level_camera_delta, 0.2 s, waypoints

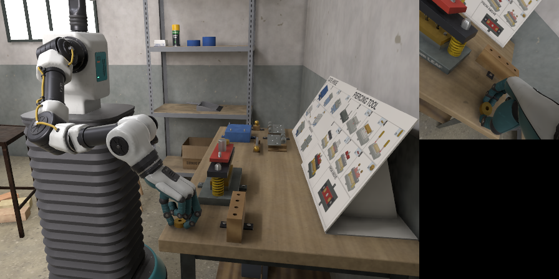R -72 394 673, 0 100 0, 99 0 -16, 23, tips 15 27 125, 24 65 126, 6 65 125, -10 41 66, -22 40 59. Base. Camera 411, 0 28 96, 100 1 0

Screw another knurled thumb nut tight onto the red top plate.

R500499500501500499483t501513497i499496499m500497499r500500497l501500498 B500500500
